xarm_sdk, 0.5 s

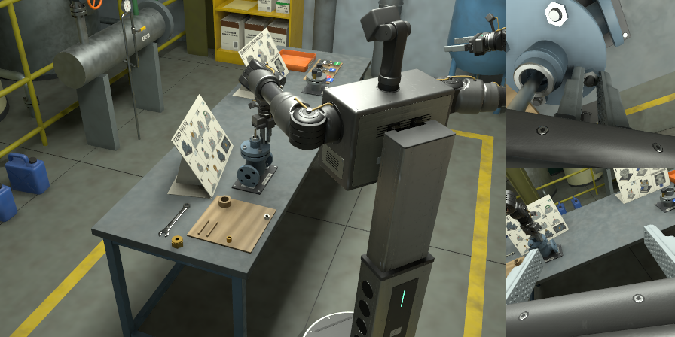R 334 -520 1393, 82 49 -29, 50 -87 -4, 110. L 634 114 981, 0 0 -100, 8 -100 0, 16. Base. Camera -1101 979 2118, 76 -35 -55, -42 -91 0
right.set_servo_cartesian([334.2, -520.4, 1393.1, -171.5, -72.9, 21.8])
right.set_gripper_position(850)
left.set_servo_cartesian([633.7, 114.2, 980.7, -180.0, -0.2, 4.4])
left.set_gripper_position(122)
base.move(0.0, 0.0, 0.0)

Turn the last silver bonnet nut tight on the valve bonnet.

right.set_servo_cartesian([333.5, -520.8, 1393.4, -171.5, -73.0, 21.9])
left.set_servo_cartesian([632.5, 114.0, 979.4, -179.7, 0.1, -64.4])
left.set_gripper_position(0)
base.move(-0.1, 0.1, 0.0)
